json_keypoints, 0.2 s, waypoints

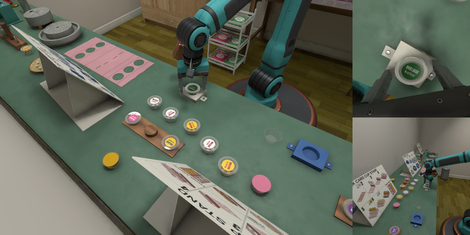R 515 155 37, 0 0 -100, 99 -14 0, 80. Camera 682 761 585, -10 -65 -76, -97 22 -6
{"arm": {"points": [514.8, 155.1, 157.1, 464.8, 161.6, 37.2, 564.4, 147.9, 37.0]}}

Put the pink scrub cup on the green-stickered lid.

{"arm": {"points": [514.2, 155.2, 162.0, 464.5, 161.8, 41.9, 564.1, 148.1, 42.0]}}
